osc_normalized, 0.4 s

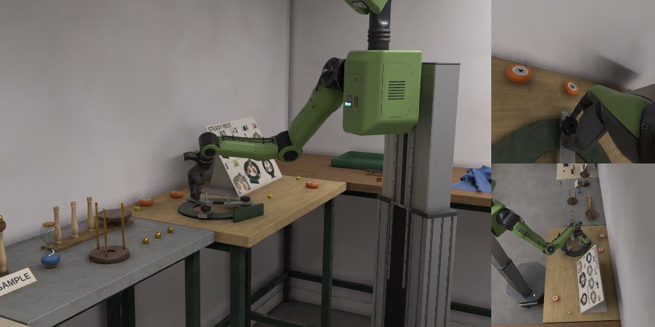R 460 -514 39, 0 0 -100, 5 -100 0, 24, tips 15 19 124, 15 72 125, 7 45 69, -10 42 62. Base. Camera 1033 1471 537, -35 -92 -18, -93 36 1

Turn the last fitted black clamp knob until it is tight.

[0.000, 0.000, 0.000, 0.000, 0.000, 0.000, 0.87, -0.069, 0.085, 0.001, 0.068, -0.076, -0.005, 0.000, 0.000, 0.000, 0.000, 0.000, 0.000, 0.000, 0.000, 0.000]
